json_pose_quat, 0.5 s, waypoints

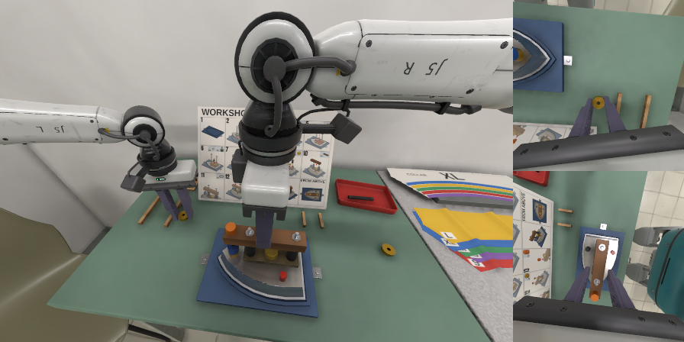R 333 17 165, 0 0 -100, -100 -1 0, 42. L 422 249 51, 0 0 -100, -23 97 0, 27. Base. Camera 155 10 443, 77 9 -63, 12 -99 0
{"right": {"position": [0.333, 0.017, 0.165], "rotation": [0.000, -0.710, 0.704, 0.000], "gripper": 0.042}, "left": {"position": [0.422, 0.249, 0.051], "rotation": [0.001, -0.117, 0.993, 0.000], "gripper": 0.027}, "base": [0.000, 0.000, 0.000]}

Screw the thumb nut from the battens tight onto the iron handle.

{"right": {"position": [0.361, -0.103, 0.188], "rotation": [0.002, -0.798, 0.602, -0.001], "gripper": 0.039}, "left": {"position": [0.404, 0.214, 0.154], "rotation": [0.001, -0.335, 0.942, 0.001], "gripper": 0.000}}
